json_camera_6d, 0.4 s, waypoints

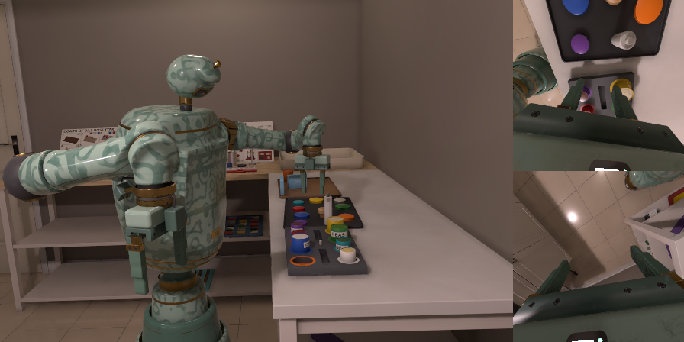R -160 171 734, 5 98 18, 35 -18 92, 110. L 192 65 1457, 4 98 18, 93 3 -38, 51. Base. Camera 490, -4 -98 -19
{"right": {"position": [-0.160, 0.171, 0.734], "rotation": [-0.934, -0.020, 0.357, 0.355, -0.185, 0.916], "gripper": 0.110}, "left": {"position": [0.192, 0.065, 1.457], "rotation": [0.377, -0.186, 0.907, 0.925, 0.029, -0.378], "gripper": 0.051}, "base": [0.000, 0.000, 0.000]}

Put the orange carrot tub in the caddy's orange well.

{"right": {"position": [-0.160, 0.170, 0.734], "rotation": [-0.934, -0.020, 0.357, 0.355, -0.184, 0.917], "gripper": 0.110}, "left": {"position": [0.251, 0.034, 1.592], "rotation": [0.376, -0.194, 0.906, 0.925, 0.031, -0.378], "gripper": 0.051}, "base": [0.000, 0.000, 0.000]}
